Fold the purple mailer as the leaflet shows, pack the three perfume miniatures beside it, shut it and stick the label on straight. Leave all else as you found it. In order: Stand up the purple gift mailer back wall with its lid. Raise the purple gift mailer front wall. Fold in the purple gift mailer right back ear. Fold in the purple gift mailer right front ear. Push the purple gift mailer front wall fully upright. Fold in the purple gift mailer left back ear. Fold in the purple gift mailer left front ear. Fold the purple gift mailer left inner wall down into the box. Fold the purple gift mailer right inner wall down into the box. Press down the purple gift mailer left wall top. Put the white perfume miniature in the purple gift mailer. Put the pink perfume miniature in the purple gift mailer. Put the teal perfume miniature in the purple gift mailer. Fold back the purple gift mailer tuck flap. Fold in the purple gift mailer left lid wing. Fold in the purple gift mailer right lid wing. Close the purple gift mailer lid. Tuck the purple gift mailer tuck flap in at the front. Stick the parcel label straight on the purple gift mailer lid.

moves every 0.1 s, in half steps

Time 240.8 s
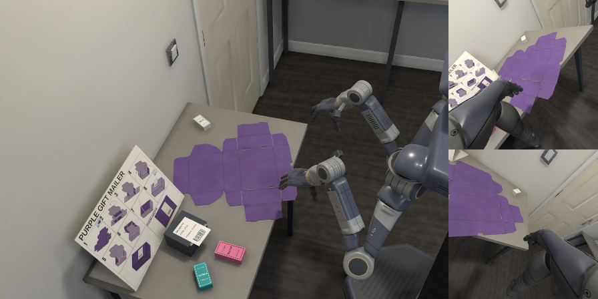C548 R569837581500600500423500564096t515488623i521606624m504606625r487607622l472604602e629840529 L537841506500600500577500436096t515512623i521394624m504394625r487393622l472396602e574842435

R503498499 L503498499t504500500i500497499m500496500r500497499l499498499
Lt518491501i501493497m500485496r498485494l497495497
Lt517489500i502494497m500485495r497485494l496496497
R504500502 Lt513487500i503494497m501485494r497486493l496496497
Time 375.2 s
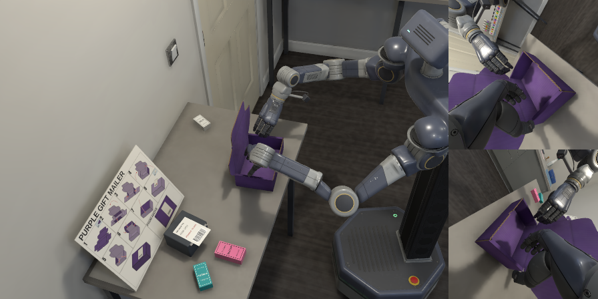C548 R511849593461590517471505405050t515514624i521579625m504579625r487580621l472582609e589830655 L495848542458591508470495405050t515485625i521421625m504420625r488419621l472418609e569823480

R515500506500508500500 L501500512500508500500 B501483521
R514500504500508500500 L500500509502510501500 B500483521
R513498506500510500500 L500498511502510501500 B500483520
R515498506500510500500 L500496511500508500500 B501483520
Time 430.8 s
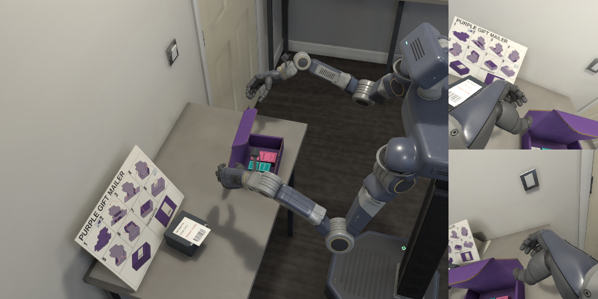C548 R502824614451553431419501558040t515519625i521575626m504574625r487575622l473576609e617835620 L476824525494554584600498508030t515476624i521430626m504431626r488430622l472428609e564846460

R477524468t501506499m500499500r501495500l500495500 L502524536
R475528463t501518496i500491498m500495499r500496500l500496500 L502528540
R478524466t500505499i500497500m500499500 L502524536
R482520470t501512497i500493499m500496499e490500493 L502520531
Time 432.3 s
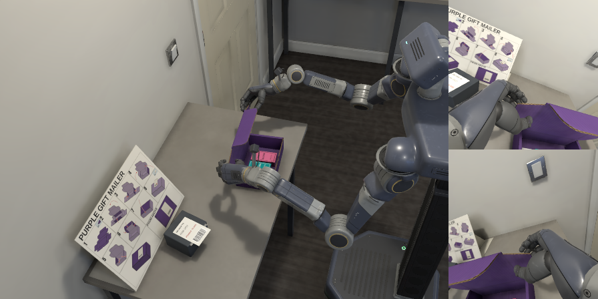C548 R495832604451553431419501558029t515525625i521569625m504569625r487570622l473572609e613837616 L476832536494554584600498508030t515476624i521430626m504431626r488430622l472428609e565847465

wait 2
Rt500506500i500495500m500496500r500495500l500495500 Lt500495500i500505500m500506500r500505500l500505500
L503498499
Rt500506500i500495500m500496500r500494500l500495500 Lt500495500i500506500m500506500r500506500l501505500
Rt500505500i500495500m500495500r500494500l500495500 Lt500495500i500506500m500506500r500506500l501505500
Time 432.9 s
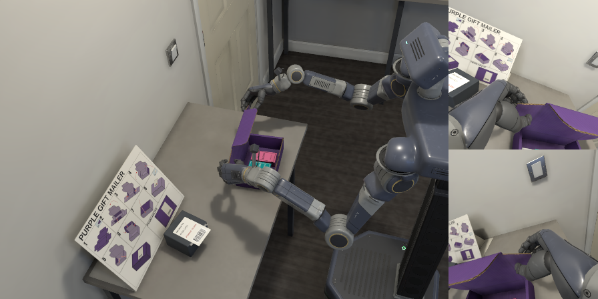C548 R495832604451553431419501558019t515530625i521565625m504565625r487565622l473567609e613837616 L476832536494554584600498508020t515471624i521435626m504437626r488435622l472433609e565847465

Rt500505500i500495500r500494500l500495500 Lt500496500i500506500m500506500r500506500l500505500
Rt500505500i500495500m500495500r500494500l500495500 Lt500495500i500506500m500506500r500506500l500505500
Rt500505500i500494500m500495500r500494500l500495500 Lt500495500i500506500m500506500r500506500l500505500
Rt499505500i500494500m500495500r500494500l500495500 Lt500495500i500506500m500506500r500506499l500505500
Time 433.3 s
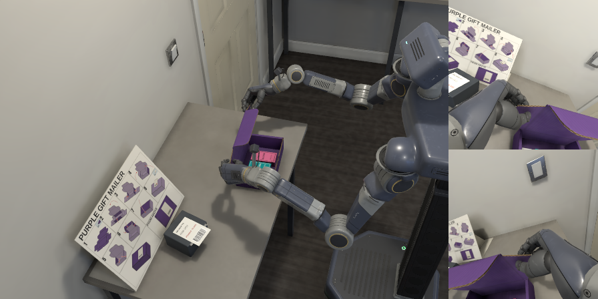C548 R495832604451553431419501558008t515535625i521558626m504559625r487558622l473561609e613837616 L476832536494554584600498508007t515465625i521443626m504444626r488441622l472439609e565847465

Rt500501499i500494500m500495500r500499499l500495500 Lt500495500i500506500m500506500r500500499l500505500
Rt500500499i500494500m500495500l500495500 Lt500497499i500502499m500501499r500502499l500508500
Rm500495500l500495500 Lt501492497i500503498m500502498l500507500
Rt500504499i500498499m500500499l500494500 Lt501487495i500505497m500503497
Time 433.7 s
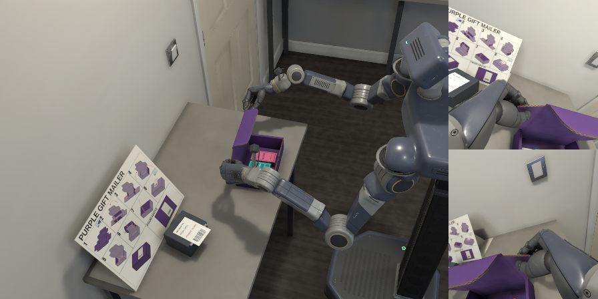C548 R495832604451553431419501558003t515535625i521552626m504554626r487558622l472555609e613837616 L476832536494554584600498508002t515464625i521448625m504446626r488443622l472446609e565847465

Rt501510498i499496498m500500499 Lt501486495
Rt501515495i499495497m500499498r501499500 Li500505498m500505497r500503499l500501500
Rt501517494i499494497m500497499
R503498499i500495497 Li499505498
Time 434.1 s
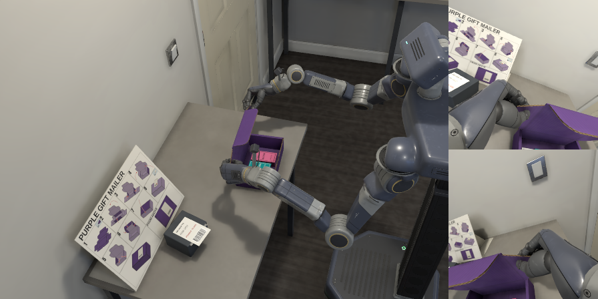C548 R495832604451553431419501558000t515537624i520550625m504554624r488557621l472550609e613837616 L476832536494554584600499508000t515462624i521449624m504446625r487443622l472449609e565847465

Rt502515495i500494497r500499500 Lm501505498
R504498500 L503498497
hold
hold
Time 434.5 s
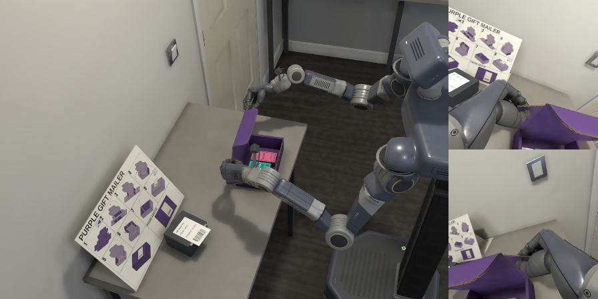C548 R495832604451553431419501558000t515537624i521550625m504553624r488556621l472550609e614837616 L476832536494554584600499508000t515462624i521449624m504447625r487443622l472450609e565847465

R511500494500508500500 L514500497500494500500
R529500484502522501500 L534500497501480503500
R540502474502532505500 L546502500502468505500
R539502467501538507500i500496498r500498499 L550502506502462505500
